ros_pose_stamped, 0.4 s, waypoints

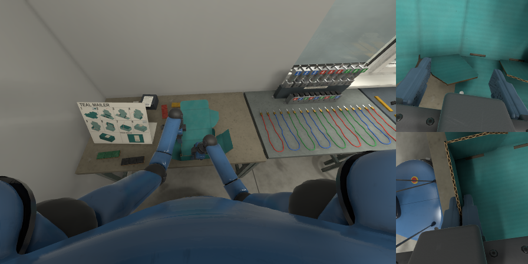R 414 6 49, 1 42 -91, 100 -1 0, 8. L 558 83 84, 1 0 -100, -100 3 -1, 87. Base. Camera 97 -5 858, 53 -4 -85, -7 -100 0
right_pose: {position: {x: 0.4136, y: 0.0060, z: 0.0494}, orientation: {x: -0.695, y: -0.686, z: -0.154, w: 0.151}}
right_gripper: {position: 0.0076}
left_pose: {position: {x: 0.5576, y: 0.0829, z: 0.0838}, orientation: {x: -0.695, y: 0.719, z: -0.004, w: 0.002}}
left_gripper: {position: 0.0866}
base: {forward: 0.0000, left: 0.0000, turn_left: 0.000}

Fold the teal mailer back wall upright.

right_pose: {position: {x: 0.4168, y: 0.0068, z: 0.0472}, orientation: {x: -0.701, y: -0.680, z: -0.155, w: 0.150}}
right_gripper: {position: 0.0002}
left_pose: {position: {x: 0.5123, y: 0.0846, z: 0.0904}, orientation: {x: -0.695, y: 0.717, z: 0.028, w: -0.031}}
left_gripper: {position: 0.0843}
